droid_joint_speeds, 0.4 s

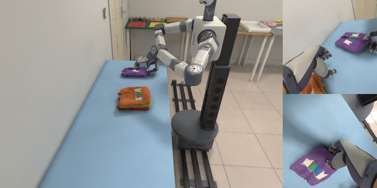R joints 76 21 -102 115 48 -81 -85, 477 -20 37, 85 9 -51, -51 -5 -86, 22, tips 14 28 124, 21 65 125, 4 65 125, -12 65 122, -28 66 109. L joints 53 65 -56 125 60 -57 33, 505 195 148, 7 -13 -99, -88 45 -12, 50, tips 14 -15 124, 21 -79 125, 4 -80 126, -13 -80 122, -27 -81 109. Torso joints 653. Base. Camera 428 1546 816, 5 -83 -55, -100 -7 1

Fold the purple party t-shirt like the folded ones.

[0.02, 0.02, 0.06, 0.04, 0.18, -0.03, -0.04, 0.65, 0.002, -0.013, 0.000, 0.000, 0.014, 0.000, 0.000, 0.012, 0.000, 0.000, 0.014, 0.000, 0.000, 0.012, 0.000, 0.00, 0.00, 0.00, 0.00, 0.00, 0.00, 0.00, 0.48, 0.000, 0.000, 0.000, 0.000, 0.000, 0.000, 0.000, 0.000, 0.000, 0.000, 0.000, 0.000, 0.000, 0.000, 0.000, 0.000, 0.000, 0.000, 0.000]
